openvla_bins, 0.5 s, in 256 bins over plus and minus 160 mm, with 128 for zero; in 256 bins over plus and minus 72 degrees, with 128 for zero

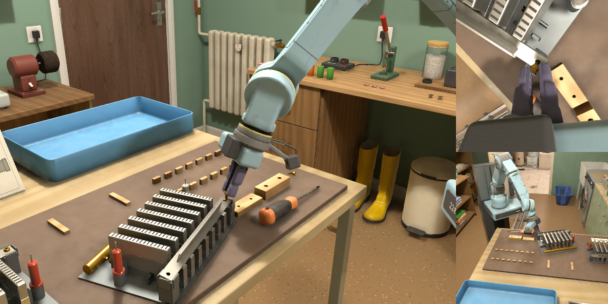R 6 67 827, -37 91 20, -39 -35 85, 8. Base. Camera 476, 1 -92 -40

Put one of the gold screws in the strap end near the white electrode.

125 128 130 126 127 129 1 128 128 128
